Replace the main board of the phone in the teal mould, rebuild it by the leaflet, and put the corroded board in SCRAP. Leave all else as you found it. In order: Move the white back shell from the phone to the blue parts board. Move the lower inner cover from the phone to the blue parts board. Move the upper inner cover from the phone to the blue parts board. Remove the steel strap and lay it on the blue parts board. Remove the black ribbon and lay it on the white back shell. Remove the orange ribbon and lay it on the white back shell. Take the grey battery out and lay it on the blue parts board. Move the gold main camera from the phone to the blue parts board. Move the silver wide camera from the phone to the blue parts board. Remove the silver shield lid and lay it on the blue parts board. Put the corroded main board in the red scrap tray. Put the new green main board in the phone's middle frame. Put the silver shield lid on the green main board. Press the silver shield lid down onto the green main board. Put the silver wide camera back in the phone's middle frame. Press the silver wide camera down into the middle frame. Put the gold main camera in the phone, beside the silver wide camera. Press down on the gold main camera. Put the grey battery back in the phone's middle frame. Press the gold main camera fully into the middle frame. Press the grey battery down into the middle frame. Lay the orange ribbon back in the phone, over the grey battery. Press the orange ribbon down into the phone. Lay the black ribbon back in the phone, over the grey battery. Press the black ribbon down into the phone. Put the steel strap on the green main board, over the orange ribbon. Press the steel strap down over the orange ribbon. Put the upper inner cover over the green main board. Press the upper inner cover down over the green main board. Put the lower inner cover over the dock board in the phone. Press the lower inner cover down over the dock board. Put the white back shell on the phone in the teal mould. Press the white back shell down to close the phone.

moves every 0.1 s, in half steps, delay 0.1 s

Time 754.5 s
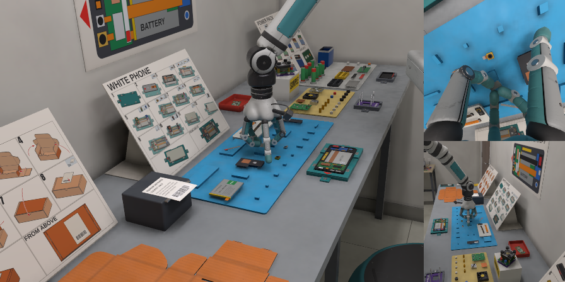C523 R529639557500600500403500525013t500486632i600468640m508512632r491512633l399467639e600502564

R566468459500448500500
R582486449500434500500
R589496445500428500500
R590498443498426499500
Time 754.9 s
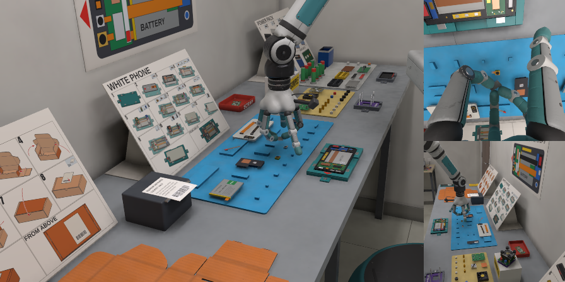C523 R543632548500600500401500488013t500486632i600468640m508512632r491512633l402468640e609493561

R590496443499426498500
R589496445501428498500m501497499r502496497l500500501
R584496447500432500500
R576498453498438499500
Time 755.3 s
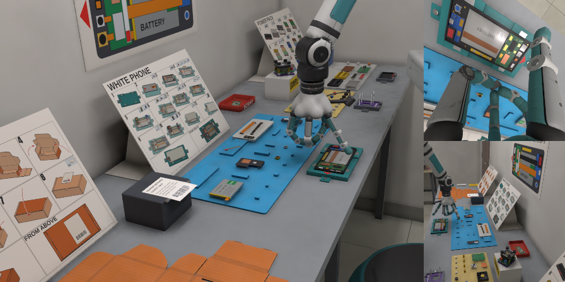C523 R562632535500600501423501437013t500486633i600468640m508512632r491512633l402468640e619487555

R560502465498452499500
R540506476498466499500
R520504487501482498500
hold
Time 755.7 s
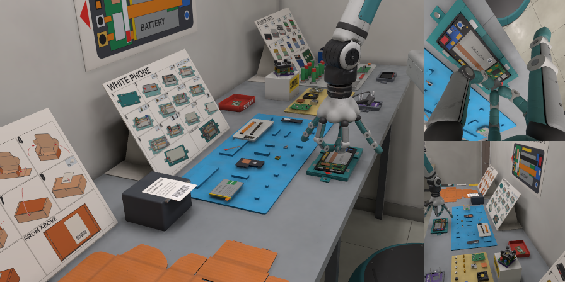C523 R575633527500600500452500412013t500486633i600468640m509512632r491512633l402468641e625484551

hold
R501498502
hold
Rm501498500r501496497
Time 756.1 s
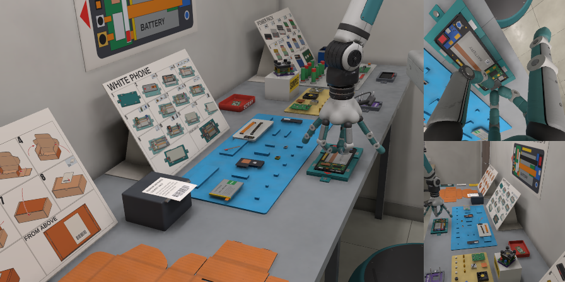C523 R576633526501600501454501411013t500486633i600468640m509512632r491512633l402468641e625485551

hold
hold
R502516501
R502532501
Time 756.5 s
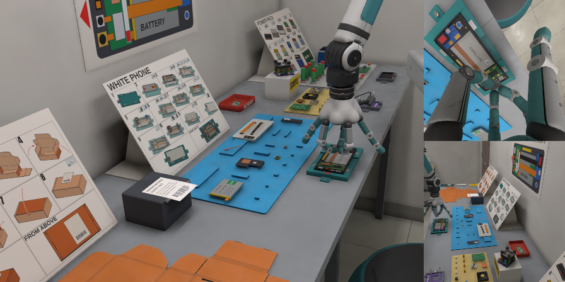C523 R576633526501600501454501411013t500486633i600468640m509512633r491512633l402468641e625485551

R501538502
R501536502
R503528503
R504518501
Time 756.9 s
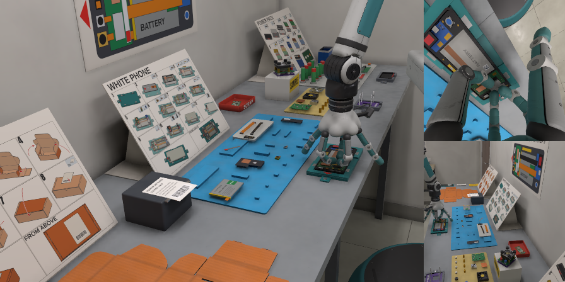C523 R576642526501600501454501411013t500486633i600468640m509512633r491512633l402468641e619489548

R502510501
R502506501
R503502503
hold
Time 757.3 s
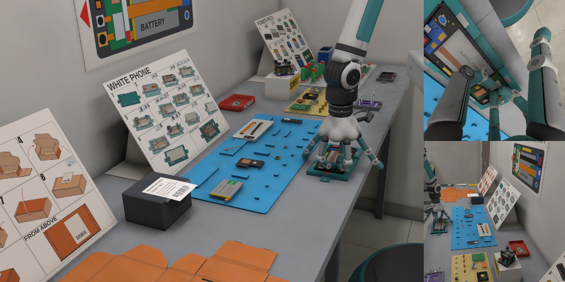C523 R576644526501600501454501411013t500486633i600468640m509512633r491512633l402468641e617491547

R501498502
R499498502500504500500
R500500500500502500500
R502500499500496500500
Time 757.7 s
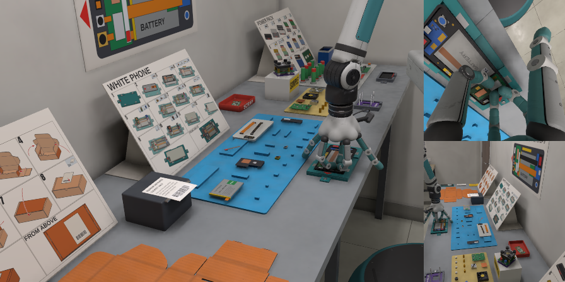C523 R575644526501600501452501412013t500486633i600468640m509512633r491512633l402468641e617491547

R504498499499498502500
R504498501499504502500
R503498503498502499500
R501500504498496499500
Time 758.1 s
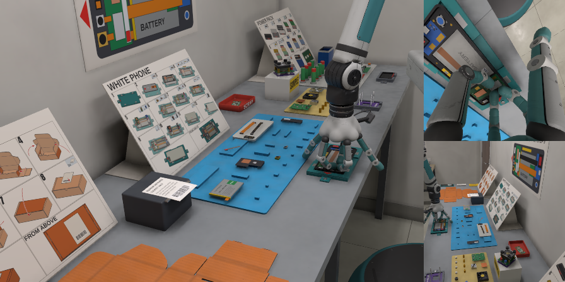C523 R576644526500600500452500412013t500486633i600468640m509512633r491512633l402468641e617491547

R499500504500498500500
R499500502500502500500
hold
R504500499500498500500
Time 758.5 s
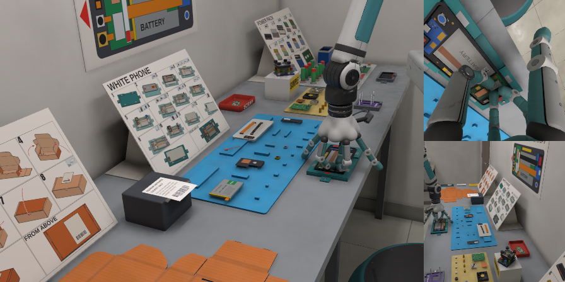C523 R575645526500600500453500412014t500486632i600468640m509512633r491512633l402468641e617491547

Rm499498498r502497498
R506500500500500500500
R506500500500502500500
R504500501
